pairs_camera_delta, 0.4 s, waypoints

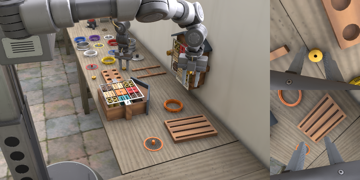R 231 -31 1043, 0 84 54, 95 16 -26, 40. L -73 -147 1656, 1 84 54, -94 -18 28, 38. Base. Camera 1585, 0 -84 -54

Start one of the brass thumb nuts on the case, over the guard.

L: position x=+0 y=+0 z=+0 grip=-38 | base forward=+0 left=+0 turn_left=+0.0
